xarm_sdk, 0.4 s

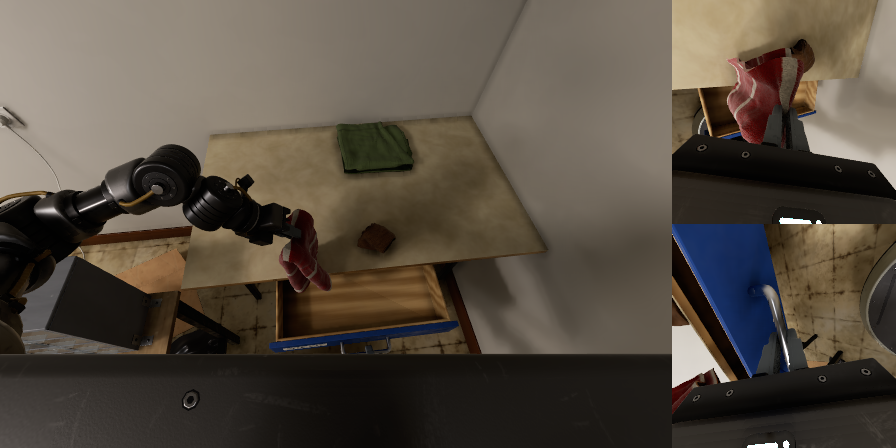R 230 -98 728, 71 8 -70, -70 -8 -71, 12. L 440 99 1069, 18 -54 -82, -11 -84 53, 8. Base. Head 0 58. Camera 121 1 1626, 53 0 -85, 0 -100 0
right.set_servo_cartesian([229.6, -98.4, 728.5, -134.4, 0.0, -83.3])
right.set_gripper_position(90)
left.set_servo_cartesian([440.2, 98.6, 1069.1, 147.1, -12.4, 0.4])
left.set_gripper_position(59)
base.move(0.0, 0.0, 0.0)
head.move(0.0, 58.1)

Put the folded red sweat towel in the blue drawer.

right.set_servo_cartesian([212.0, -101.4, 728.4, -135.0, 0.1, -83.5])
right.set_gripper_position(0)
left.set_servo_cartesian([438.9, 98.2, 1070.0, 147.0, -12.6, 0.2])
left.set_gripper_position(33)
base.move(0.1, 0.0, 0.0)
